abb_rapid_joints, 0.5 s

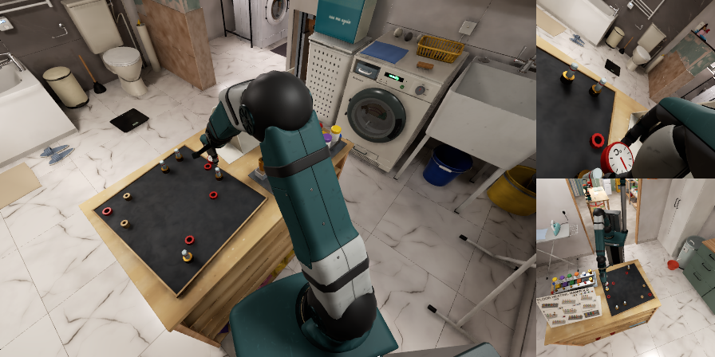R joints -13 34 103 6 0, 646 154 135, 0 0 -100, 97 22 0, 21, tips 15 21 124, 16 71 125, 7 45 63. Torso joints 713. Base. Head -18 52. Camera 11 150 778, 59 -19 -79, -31 -95 0
MoveAbsJ [-13.2,34.2,102.6,6.3,0.4], vmax, fine, tool0;
g_MoveTo 21.3;
Set_thumb [15.4,21.3,124.3];
Set_index [15.7,70.6,125.3];
Set_middle [6.6,44.7,63.0];
Set_torso [712.8];
Set_base [0.0,0.0,0.0];
Set_head [-18.2,51.8];

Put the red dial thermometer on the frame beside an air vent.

MoveAbsJ [-1.3,30.3,107.5,5.1,0.2], vmax, fine, tool0;
g_MoveTo 6.2;
Set_thumb [16.2,36.1,121.3];
Set_index [17.6,54.2,121.4];
Set_middle [6.6,44.2,63.6];
